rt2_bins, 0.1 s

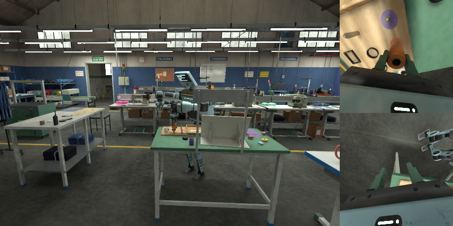R 454 -238 182, 0 0 -100, -97 26 0, 56. L 561 229 113, 0 0 -100, 93 38 0, 42. Base. Camera 1648 1668 627, -57 -80 -21, -81 58 1

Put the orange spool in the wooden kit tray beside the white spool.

0 128 128 128 128 128 128 126 128 128 124 128 128 128 167 128 128 128
